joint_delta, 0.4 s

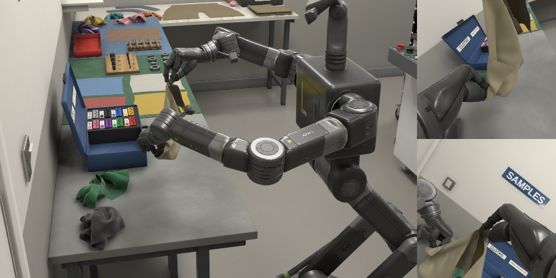R joints 105 46 -78 125 36 -71 73, 514 -89 1220, 65 17 -74, 72 19 67, 0, tips 14 42 124, 23 44 123, 7 51 127, -10 43 56, -22 41 51. L joints 85 24 -75 69 108 -58 -16, 568 -4 1010, -18 -28 -94, -53 84 -15, 0, tips 9 -49 122, 23 -44 123, 8 -56 130, -10 -43 56, -22 -42 51. Torso joints 289. Base. Camera 713 1536 1808, -17 -88 -44, -98 20 -1

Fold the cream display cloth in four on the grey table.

R512475503531574412522500t506535481i495487494m496480488r500500500l500500500 L526492472512449523581500t510471484i495512494m496526484r500500500l501501501 B500500500
